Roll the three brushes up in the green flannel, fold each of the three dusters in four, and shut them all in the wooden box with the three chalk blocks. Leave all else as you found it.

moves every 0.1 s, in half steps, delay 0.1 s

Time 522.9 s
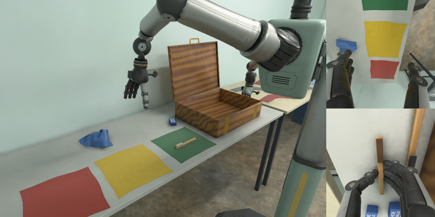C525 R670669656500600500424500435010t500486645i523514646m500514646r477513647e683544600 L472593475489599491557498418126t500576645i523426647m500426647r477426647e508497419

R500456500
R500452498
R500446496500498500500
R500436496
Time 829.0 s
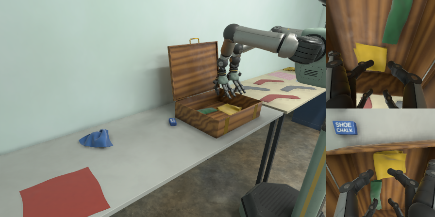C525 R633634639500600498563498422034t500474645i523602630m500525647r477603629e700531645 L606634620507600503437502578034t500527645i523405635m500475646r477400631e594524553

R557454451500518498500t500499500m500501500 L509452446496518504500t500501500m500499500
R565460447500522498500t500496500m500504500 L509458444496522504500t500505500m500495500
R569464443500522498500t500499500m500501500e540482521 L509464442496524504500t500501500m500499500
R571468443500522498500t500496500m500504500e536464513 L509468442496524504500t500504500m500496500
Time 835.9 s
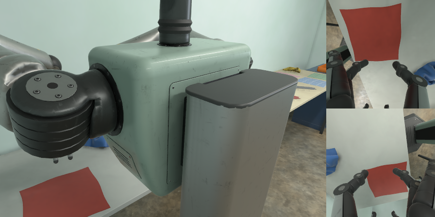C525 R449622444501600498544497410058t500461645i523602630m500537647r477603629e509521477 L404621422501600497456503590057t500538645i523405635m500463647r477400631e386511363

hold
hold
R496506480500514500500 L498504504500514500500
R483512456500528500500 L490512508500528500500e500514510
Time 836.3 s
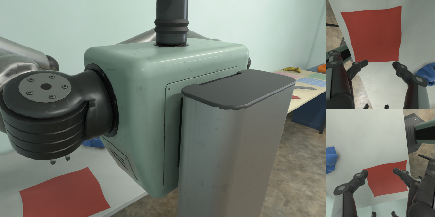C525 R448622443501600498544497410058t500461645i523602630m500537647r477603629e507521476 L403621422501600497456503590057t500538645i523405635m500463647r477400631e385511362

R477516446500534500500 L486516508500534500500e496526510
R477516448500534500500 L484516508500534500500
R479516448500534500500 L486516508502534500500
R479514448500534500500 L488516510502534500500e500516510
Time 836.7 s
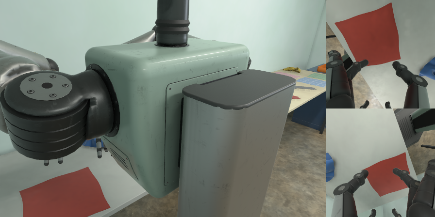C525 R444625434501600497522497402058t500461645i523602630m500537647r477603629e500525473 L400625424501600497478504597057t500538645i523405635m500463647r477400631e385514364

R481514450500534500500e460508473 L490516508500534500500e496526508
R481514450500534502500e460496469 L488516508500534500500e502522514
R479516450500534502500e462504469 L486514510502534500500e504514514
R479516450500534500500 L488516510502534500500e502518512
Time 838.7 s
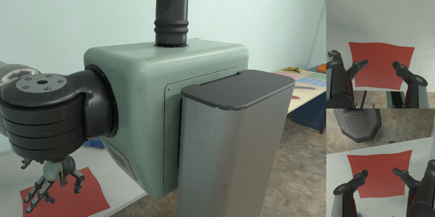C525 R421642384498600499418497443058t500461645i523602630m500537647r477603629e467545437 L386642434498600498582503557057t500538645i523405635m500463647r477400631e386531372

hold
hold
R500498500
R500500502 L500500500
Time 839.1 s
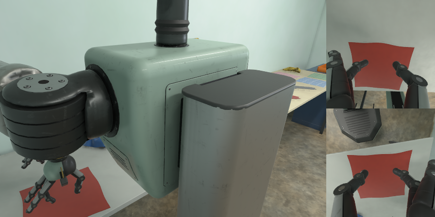C525 R421642384498600498418497443058t500461645i523602630m500537647r477603629e467545437 L386642434498600498582503558057t500538645i523405635m500463647r477400631e386531372

hold
R502498500
hold
L504496498
R504512500 L504510498
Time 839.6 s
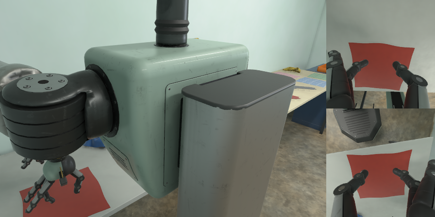C525 R421642384498600498418497443058t500461645i523602630m500537647r477603629e467545437 L385642434498600498582503558057t500538645i523405635m500463647r477400631e386531372

R504538502 L502534502
R504556502 L500554502
R502560504 L500558502
R502556502500498500500 L502554502
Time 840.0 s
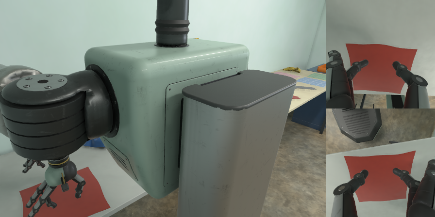C525 R421651385498600498418497443058t500461645i523602630m500537647r477603629e467552435 L385650434498600498582503558057t500538645i523405635m500463647r477400631e387538374

R502550500 L502548502502500500500
R504544500 L504544500
R504540500e506536494 L502540500
R502536502e508536496 L502536500
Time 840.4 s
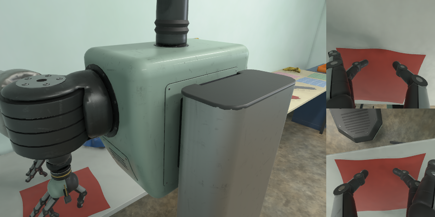C525 R421661385498600499419498442058t500461645i523602630m500537647r477603629e468557434 L385660435498600499582502558057t500538645i523405635m500463647r477400631e388544376

R502532502e506530494 L502530500500500500500
R502522500 L504520500
R502510500 L504508500
hold
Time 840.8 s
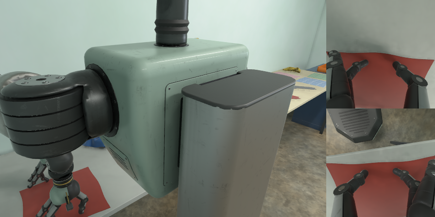C525 R421668385498600498419498442058t500461645i523602630m500537647r477603629e469563432 L385667435498600499582502557057t500538645i523405635m500463647r477400631e390549377

R504498500
hold
R502500500
R502502500 L502502498
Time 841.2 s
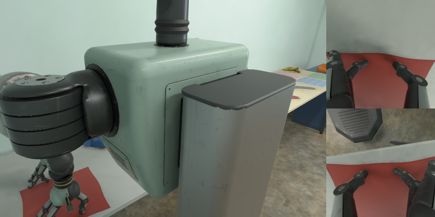C525 R421668385498600499419498442058t500461645i523602630m500537647r477603629e469563432 L385667435498600499582502558057t500538645i523405635m500463647r477400631e390549377

R502504500 L502506498
R502504500 L502506498
R502504498 L502504500
R504504498 L502506500
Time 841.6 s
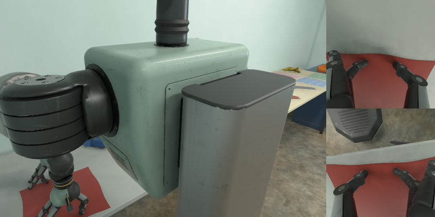C525 R421669385498600499419498442058t500461645i523602630m500537647r477603629e469564432 L385668435498600499582502558057t500538645i523405635m500463647r477400631e390550377

R504506500 Lt500501500
hold
hold
L502506500t500502500
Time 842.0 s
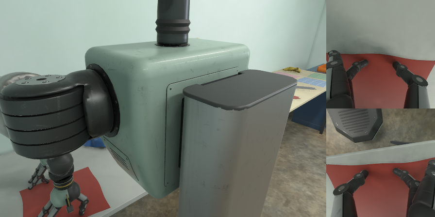C525 R421669385499600499419498442058t500462645i523602630m500537647r477603629e469564431 L385668435499600499582502557057t500538645i523405635m500463647r477400631e390550377

R502504498
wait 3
R504504500t500504500m500496500 L504504500t500497500i500493494m500503500r500498498
R506504502t500505500m500495500 L506504502t500495500m500505500
R508504504m500495500 L508504504498500502500i500493494
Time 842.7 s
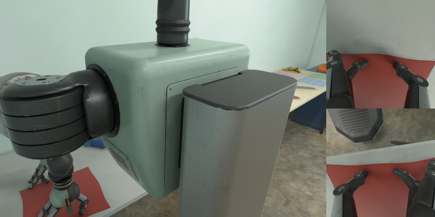C525 R421669385499600499419499442057t500462645i523602630m500536647r477603629e469564431 L385669435499600499582502557057t500538644i523404635m500463646r477400631e390550377

R508504504t500505500m500495500 L508506504m500505500r500497497
R508504504498502504500t500505500m500495499 L508506502t500496501m500505500
R508504504m500494500 L508506502t500496501m500505500
R508504502496500502500t500504501m500495500 L508506504498500504500t500496501m500505500
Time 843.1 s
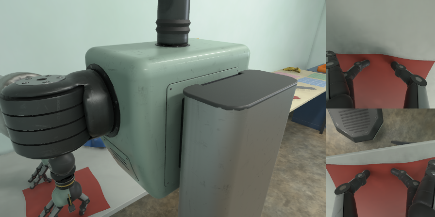C525 R422669386498600499418498442045t500468644i523602630m500530647r477603629e470564434 L386669436498600499582502557046t500532644i523399631m500468646r477401632e391550379

R508506502t500504501m500495500 L508506502t500496501m500505500
R508506504498500502500t500504501m500495500 L508506502t500497501m500505500
R508506504t500504501m500495500 L508506502t500497501m500505500
R508506502t500504501m500495500 L506506502t500497501m500505500
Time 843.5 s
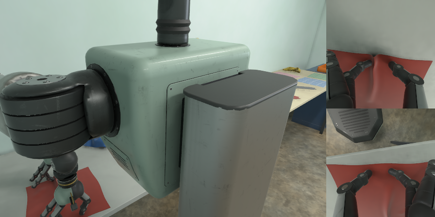C525 R423669387498600498418497442036t500472644i523602630m500525647r477603629e470564435 L388668437497600498582503557036t500527644i523399631m500473646r477401632e392550379

R508504502498500504500t500504501m500495500 L506506502498500502500t500497501m500505500
R508504502t500504500m500495500 L506506502496500504500t500497501m500504500
R508506504t500504500m500495500 L508506502t500497501m500504500
R508506504t500504500m500495500 L508506502t500497501m500504500
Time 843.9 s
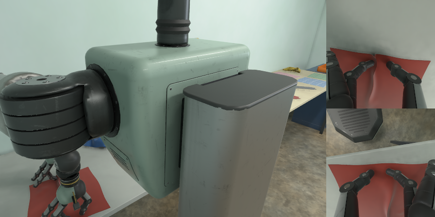C525 R424669388496600498418496442025t500477645i523602630m500519647r477603629e471564437 L389668438497600498582504557026t500522644i523399631m500478646r477401632e393550381

R508506504498500502500t500503501m500495500 L506506502t500497501m500504500
R508504502t500503501m500495500 L506506502t500498501m500505500
R508504502498500502500t500503501m500495500 L506506502t500498501m500505500
R508506504t500503501m500495500 L506506502498500504500t500498501m500505500
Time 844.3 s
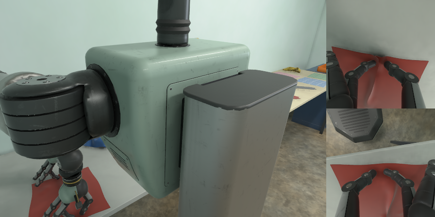C525 R426669389496600497419495442013t500483644i523602630m500513647r477603629e473564439 L390668439496600497582505557015t500515644i523399631m500483646r477401632e395551382

R508506504498500502500t500503501m500495500 L508506502t500498501m500505500
Rt500503501m500494500 Lt500498501m500505500
R504504500t500503501m500494500 Lt500498501m500505500
R504506500t500503501m500493499 L502506498t500498501m500505500
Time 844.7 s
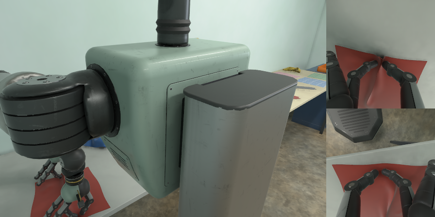C525 R426669389495600497419494442004t500487644i523602630m500509648r477603629e473564441 L391669439495600497582506557006t500511644i523399631m500488646r477401632e396551383

R504506500t500504501m500495499 Lm500505500
Rt500501500m500495498 Lt500502501m500505500
Rt500509496i500498502m500482491r500497503 Lt500498499m500507497
Rt500518490i500495504m500469481r500494505 Lt500488495i500501501m500521490r500499499
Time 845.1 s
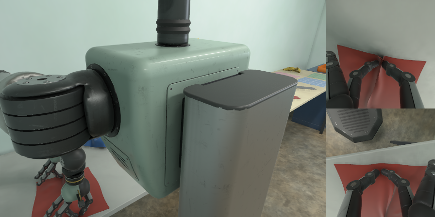C525 R427669390495600497419494442000t500489645i523602630m500506647r477603629e473565441 L391668439495600497582506557004t500511644i523399631m500490647r477401632e396551383

R502504498t500522487i500494505m500465475r500494505 L502506498t500479490i500504503m500532480r500502502
Rt500521488i500494505m500466476r500494505 Lt500478488i500507506m500535477r500505504
Ri500494505r500494505 Li500507505r500506505
Ri500494505r500494505 Li500506505r500506504
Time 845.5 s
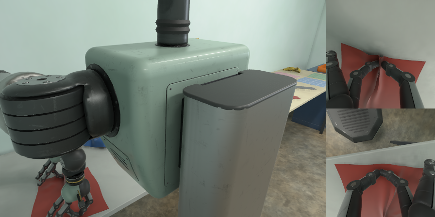C525 R427670390495600497419494442000t500492643i523596635m500502646r477596634e473565441 L391669439495600496582506557001t500510643i523404635m500491646r477404635e396551383

R500494498t500518490i500496503m500470479r500496503 Li500507505r500505503
R498488496500502498500t500509496i500503498m500484490r500503498 Li500507504r500503502
R496482494500504498500t500499501i500509493m500502499r500505496 Li500504503
R496482494500504498500t500492502i500509492m500512501r500506495 Li500504502
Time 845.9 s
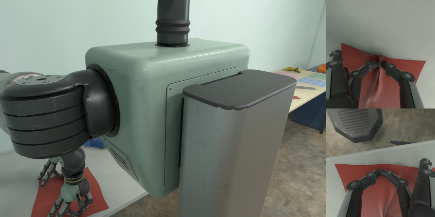C525 R426669389495600497418494443000t500492643i523592638m500503646r477592638e473564441 L391669439495600496582506557001t500510643i523411640m500491646r477413642e396551383

R496484496502504498500t500496502i500506495m500507501r500506494 Li500504502r500497498
R494488498502504498500t500493501i500504496m500508501r500506494 Li500502501
R494492496500504500500t500497500m500503500 Li500503501
R494496496500506500500t500495500m500506500r500503498 Li500503502
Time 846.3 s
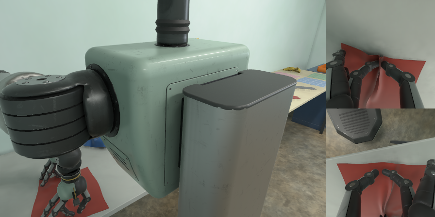C525 R425665388497600497416496445007t500487645i523601630m500511647r477599632e472563439 L391669439495600496582506557001t500510643i523416642m500491646r477413642e396551383

R494496496t500498500m500503500r500501500 Lr500498499
R494496496500504500500t500495500m500505500r500501500 Li500503501
R494496496500504500500t500497500m500503500 Li500501500
R494498496500506498500t500494500m500505500
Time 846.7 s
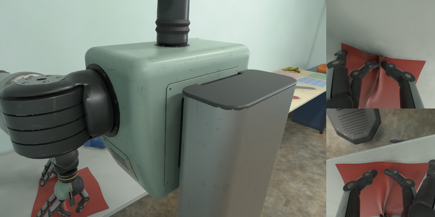C525 R423665387497600498414496449017t500482645i523602629m500517646r477603629e471563437 L391669439495600496582506557001t500510643i523419644m500491646r477412641e396551383

R494498496t500497500m500502500 Li500502501
R494498494502504500500t500495500m500505500
R494496496502506500500t500497500m500503500
R494496496t500495500m500506500
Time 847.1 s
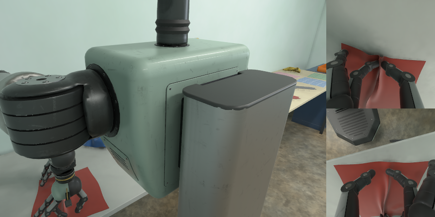C525 R421664386498600498412497452026t500478645i523602629m500521647r477603629e470563435 L391669439495600496582506557001t500510643i523421645m500491646r477412640e396551383

R494498498500504500500t500497500m500502500
R496502498500504500500t500495500m500505500
R498504498500504500500t500493500m500507500
R498508496t500490500m500510500
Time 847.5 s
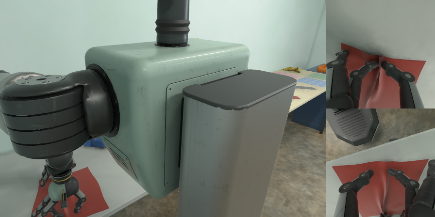C525 R420664386498600498411498454033t500474645i523602629m500524647r477603629e469563433 L391669439495600497582506557001t500510643i523421645m500491646r477412640e396551383

R500510498t500489500m500510500
R502514500
R502512500
Rm500502500
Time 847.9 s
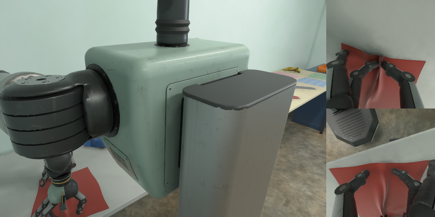C525 R419667385498600498411498455055t500463645i523602629m500536647r477603629e469565432 L391669439495600497582506557001t500510643i523421645m500491646r477412640e396551383

hold
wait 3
R502500502
R502504500
R502506500
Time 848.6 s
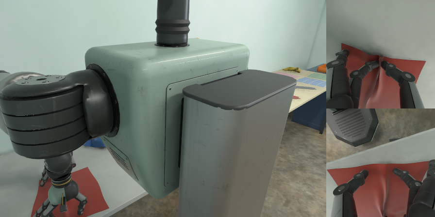C525 R419668386498600499411498455057t500462645i523602629m500537647r477603629e469565432 L391669439495600497582506557001t500510643i523421645m500491646r477412640e396551383

R502504500
R502504500
R502506500
R502506500
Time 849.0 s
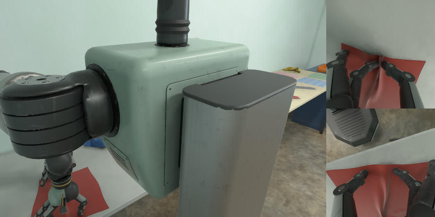C525 R419669386498600499411498455057t500462645i523602629m500537647r477603629e469566431 L391669439495600497582506557001t500510643i523421645m500491646r477412640e396551383

R502506500
R502506500500500500500
hold
hold
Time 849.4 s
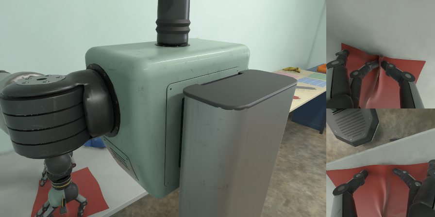C525 R419670386499600499411498455057t500461645i523602629m500537647r477603629e469566430 L391669439495600497582506557001t500510643i523421645m500491646r477412640e396551383

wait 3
R504504500t500503500m500497500
R506504502t500505500m500495500
R508504502
R508504504t500504501m500495500
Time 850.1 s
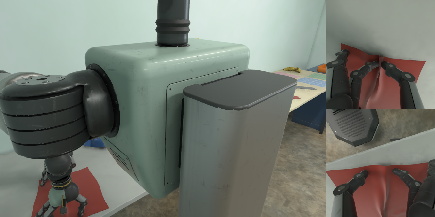C525 R420670386499600499411499455053t500464644i523602629m500534647r477603629e469566431 L391669439495600497582506557001t500510643i523421645m500491646r477412640e396551383

R508506504498500504500t500504501m500495500
R508506504t500504501m500495500
R508506504t500504501m500495500
R508506504t500504500m500495500
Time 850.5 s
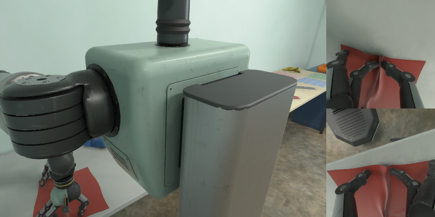C525 R421669386498600499411498455042t500469645i523602629m500529647r477603629e470566433 L391669439495600497582506557001t500510643i523421645m500491646r477412640e396551383

R508506504t500504500m500495500
R508506504498500504500t500504500m500495500
R508506504t500503501m500495500
R510506504t500503501m500495500
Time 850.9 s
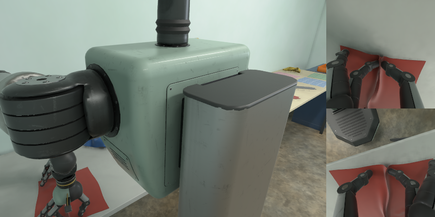C525 R422670387497600499411497455033t500473644i523602629m500524647r477603629e471566435 L391669439495600497582506557001t500510643i523421645m500491646r477412640e396551383

R508506504498500502500t500503501m500495500
R508506502t500503501m500495500
R508506504498500502500t500503501m500495500
R510506504t500503501m500495500
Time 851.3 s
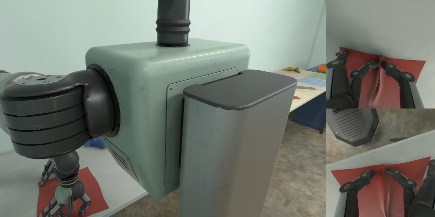C525 R423670388496600498411496455023t500478644i523602629m500518647r477603629e472567437 L391669439495600497582506557001t500510643i523421645m500491646r477412640e396551383

R510506504498500502500t500503501m500495500
R508504502t500502501m500495500
R508506502498500502500t500502501m500495500
R508506504t500502501m500494500
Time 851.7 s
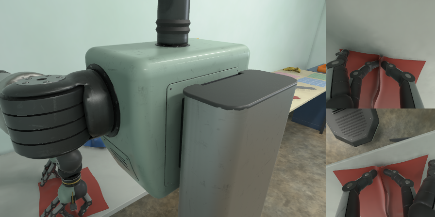C525 R425670388496600497411495455011t500484644i523602629m500513647r477603629e473567439 L391669439495600496582506557001t500510643i523421645m500491646r477412640e396551383

R508506504500500502500t500502501m500494500
R506506502500500502500t500502501m500494500
Rt500502501m500499499
Rt500503501m500499499
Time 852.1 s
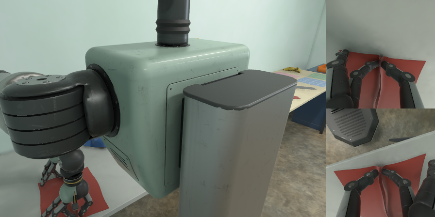C525 R426670389494600497411494455005t500486644i523602629m500509647r477603629e474567440 L391669439495600497582506557001t500510643i523421645m500491646r477412640e396551383

R504506500t500503501
R502504500t500499501
Rt500507497i500498502m500484493r500498502
Rt500516492i500496504m500471484r500495504
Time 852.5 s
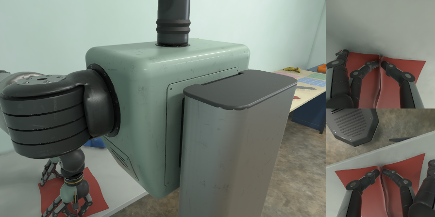C525 R426669389494600497411494455004t500489645i523602629m500511647r477603629e474567440 L391669439495600496582507557001t500510643i523421645m500491646r477412640e396551383

Rt500522488i500494505m500463476r500492506
Ri500494505m500465477r500493505
Ri500494505r500494505
Ri500494505r500493504
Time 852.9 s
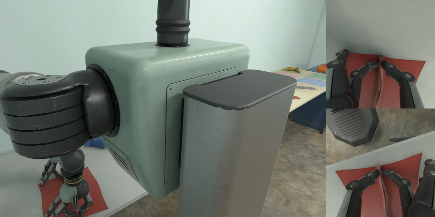C525 R426670389494600497411494455000t500490644i523597634m500508646r477595635e474567440 L391669439495600496582506557001t500510643i523421645m500491646r477412640e396551383

R502500500i500493505r500493504 L500500498
R502492500i500494504r500493504 L500492498
R502482500r500493504 L500482498
R502476498i500496503r500493504 L502472498
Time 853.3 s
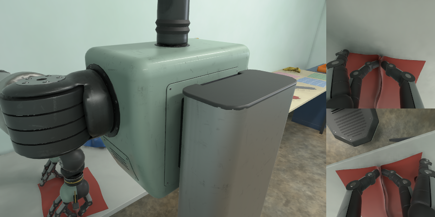C525 R426669389494600497411494455000t500490644i523589640m500508646r477587640e474566441 L391668439495600496582507557001t500510643i523421645m500491646r477412640e395549383

R502472496500498500500i500495503r500493504 L502468496
R502468498502494498500i500497502r500494503 L500466494502498498500
R502464498502490496500i500500499 L496460492502496496500
R500460496502488496500i500500499 L494458492502498496500
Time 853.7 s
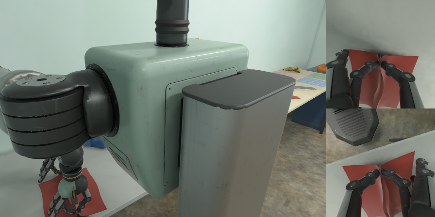C525 R426663389495600497412494453000t500490644i523585642m500508646r477580644e473564441 L391662439495600497582506558001t500510643i523421645m500491646r477412640e393546381

R500458494502486496500i500499500 L492456492502498496500
R500456496504486496500i500495503 L494454488502498494500
R500454494504486496500i500494503e486458490 L492452486502496496500
R500454494502486496500e484448488 L490454484502494498500
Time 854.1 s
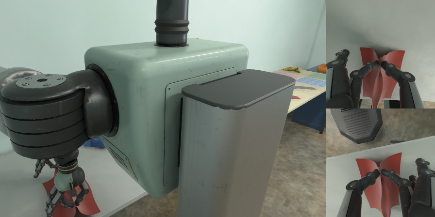C525 R425655388498600499417498445000t500490644i523584642m500508646r477578645e471558440 L389653437499600499581502559001t500510643i523421645m500491646r477412640e388539376

R500452494502488498500i500498501e488448492 L488454482502492498500
R500452494502490500500i500498501e490450492 L486452480500490500500
R500450492500490500500e492448494 L484452478498490500500
R500450490500488500500e494448492 L484452478500490500500
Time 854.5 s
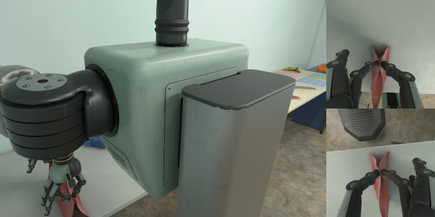C525 R424644387500600500422500437000t500490644i523579645m500508646r477578645e468547438 L386643433500600500577500564001t500510643i523421645m500491646r477412640e384533369

R500450490500488500500e496450492 L484454478500490500500
R500448490500490500500e498442492 L482452478500490500500
R502460494500492498500e498458490 L488464482498492500500
R502478496e500476498 L496480490
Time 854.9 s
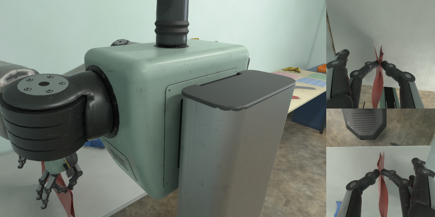C525 R424632384500600500428500431000t500490644i523578645m500508646r477578645e467532436 L381632428500600500572500570001t500510643i523421645m500491646r477411640e381526361

R502496500 L502496498500500500500
hold
hold
hold
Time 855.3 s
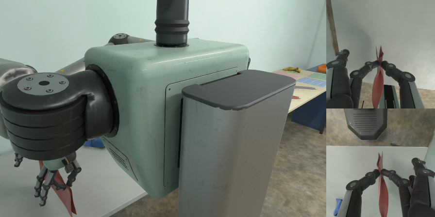C525 R423631384500600500429500430000t500490644i523578645m500508646r477578645e467532436 L381631427500600500571500570001t500510643i523421645m500491646r477411640e381526361

R504498498
L504496500
hold
R504498500
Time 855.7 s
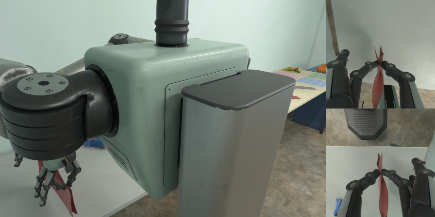C525 R424631384500600500429500430000t500490644i523578645m500508646r477578645e467532436 L381630427500600500571500570001t500510643i523421645m500491646r477411640e381526361

hold
hold
hold
hold
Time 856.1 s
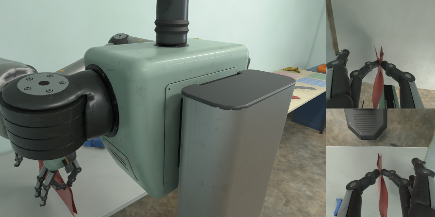C525 R424631384500600500429500430000t500490644i523578645m500508646r477578645e467532436 L381630427500600500571500570001t500510643i523421645m500491646r477411640e381526361

hold
hold
hold
hold
